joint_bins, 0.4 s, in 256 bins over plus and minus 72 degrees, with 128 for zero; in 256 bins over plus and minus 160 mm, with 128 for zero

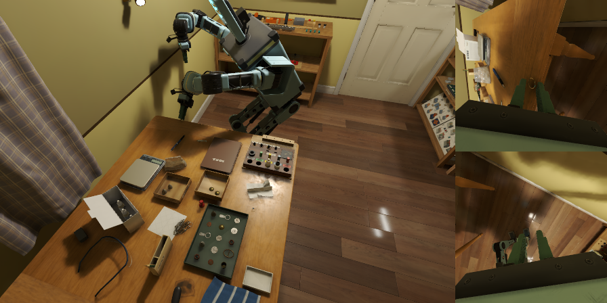R joints 151 58 -95 120 109 -98 61, 438 -266 162, 0 -1 -100, 1 -100 1, 23. L joints 135 8 -117 97 64 -103 51, 572 127 12, 47 61 -64, -40 -50 -77, 22. Torso joints 260. Base. Camera 687 1223 843, -24 -65 -72, -94 34 0

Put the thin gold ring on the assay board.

128 128 128 128 128 128 128 53 127 128 128 128 127 129 128 51 128 128 128 128
